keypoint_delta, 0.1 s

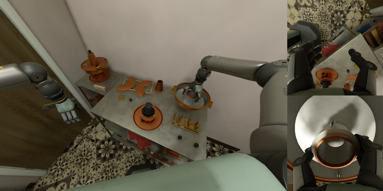R 388 601 521, 0 100 1, 80 1 -60, 102, tips 0 -59 146, 23 55 147, 0 60 147, -23 55 147. L -413 519 301, 0 100 0, -32 0 95, 74, tips 0 47 145, 23 -44 146, 0 -45 147, -23 -45 147. Base. Head -10 48. Camera 730, 0 75 66, 100 0 0

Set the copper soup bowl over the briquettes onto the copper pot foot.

R464463487511500493486501508t500543497i500476499m500471500r500476499 L497501498500499505503499497t500500500i500500500m500500500r500500500 B500500500
